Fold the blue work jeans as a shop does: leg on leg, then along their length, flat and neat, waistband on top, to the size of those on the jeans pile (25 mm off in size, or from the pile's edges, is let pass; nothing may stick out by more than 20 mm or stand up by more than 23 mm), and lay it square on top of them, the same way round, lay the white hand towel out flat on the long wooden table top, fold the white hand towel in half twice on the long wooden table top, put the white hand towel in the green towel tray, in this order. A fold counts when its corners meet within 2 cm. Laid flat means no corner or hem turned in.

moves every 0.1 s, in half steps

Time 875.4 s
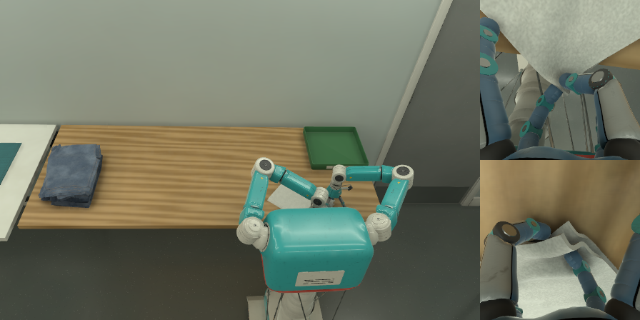C545 R634907579495600493442491419024t500478621i592500612m500516619r407500611e704836562 L605903540500600500558500582000t500508619i576500622m500495618r425500622e539831563

R497502492498500502500t500479504i500500501m500482493r500500499
R499504494t500495501i496500504m500466478r503500503
R500506496t500507496m500464470r505500504
R500506498498500500500t500519489i493500505m500466477r506500504
R497504494496500502500t500512494i494500505m500487501r505500504
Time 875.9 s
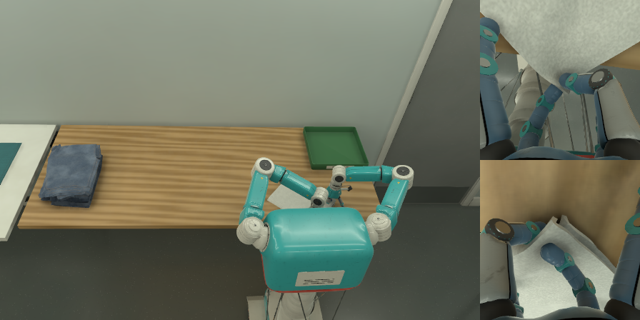C545 R633907578494600492442490419000t500478619i590500614m500484599r410500614e704836562 L605903540500600499558500582000t500508619i576500622m500495618r425500622e539831563

Rt500502499i495500504m500498515r506500504
R502500496t500500501i494500504m500503517
Rt500501500i497500502m500508516r505500503
R504504502t500512496i500500499m500502508
Rt500525488m500493494r503500502
